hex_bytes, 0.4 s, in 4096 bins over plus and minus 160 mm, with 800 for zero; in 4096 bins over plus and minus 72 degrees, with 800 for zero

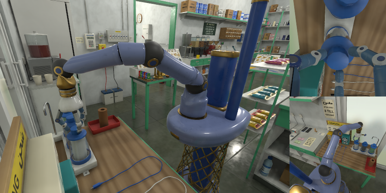R -295 355 532, 1 100 0, 98 -1 20, 47, tips 0 -31 146, 30 13 146, -24 18 146. Base. Camera 559, 0 37 93, 100 -1 0

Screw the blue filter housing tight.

81E8F05158897F474B67E80072580B8A28887FD74084880A800800800
